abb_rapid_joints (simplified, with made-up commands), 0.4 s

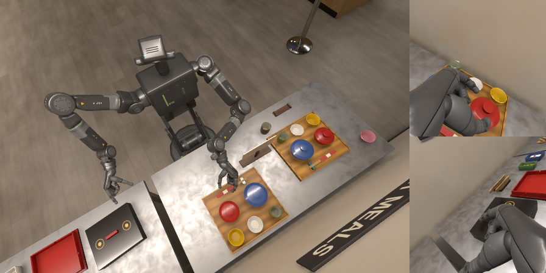R joints -1 135 -50 131 -33 -42 -127, 383 -494 250, 79 34 -50, 39 -92 -1, 67, tips 15 -9 124, 15 102 125, 6 44 74, -10 40 66, -22 40 59. L joints 63 14 -63 89 10 -71 126, 635 -33 223, 53 -63 -57, -76 -65 0, 32, tips 14 -15 124, 15 -80 125, 6 -44 74, -10 -40 66, -21 -39 59. Torso joints 349. Base. Camera 764 -127 1215, -40 13 -91, 51 86 -10
T_ROB_R: MoveAbsJ [-0.5,135.0,-49.8,131.4,-32.9,-41.7,-127.1], v10, fine, tool0;
T_ROB_R: g_MoveTo 66.8;
T_ROB_R: Set_thumb [14.7,-8.9,124.0];
T_ROB_R: Set_index [15.4,102.1,124.7];
T_ROB_R: Set_middle [6.3,43.7,73.8];
T_ROB_R: Set_ring [-9.9,40.1,66.2];
T_ROB_R: Set_little [-21.6,39.5,59.4];
T_ROB_L: MoveAbsJ [63.4,13.9,-62.8,89.0,9.8,-71.3,125.5], v10, fine, tool0;
T_ROB_L: g_MoveTo 32.2;
T_ROB_L: Set_thumb [14.4,-14.5,124.1];
T_ROB_L: Set_index [15.3,-79.6,124.9];
T_ROB_L: Set_middle [6.5,-43.9,74.0];
T_ROB_L: Set_ring [-9.9,-39.9,65.8];
T_ROB_L: Set_little [-21.0,-39.3,59.5];
Set_torso [348.9];
Set_base [0.0,0.0,0.0];

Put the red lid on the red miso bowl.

Stop;
